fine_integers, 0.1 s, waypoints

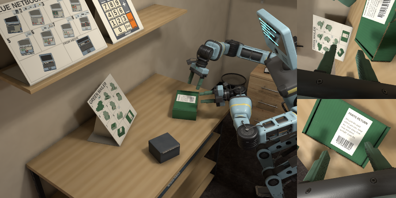R 627 -92 157, 27 21 -94, 59 -81 -1, 70. L 582 30 146, 97 -10 -23, -23 3 -97, 40. Base. Camera 721 1454 1075, 10 -83 -55, -99 -10 -2
62739,-9225,15719,-28363,-9273,-5012,7036,58232,3041,14573,-13177,14688,-11522,3972,0,0,0

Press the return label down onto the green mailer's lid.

62622,-10041,17919,-28359,-9308,-5008,7037,58163,3054,14583,-13160,14822,-11555,3972,0,-28,0
